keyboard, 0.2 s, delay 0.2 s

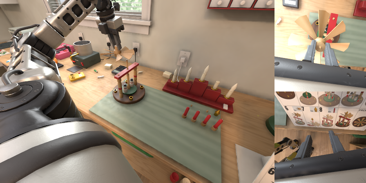R 467 233 -120, 12 87 49, 97 0 -24, 44. L -99 167 532, 15 97 21, 81 0 -59, 22. Base. Head 49 41. Camera 1328, 0 65 76, 100 0 0

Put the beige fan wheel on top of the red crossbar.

L> d20 f3 s6 x10
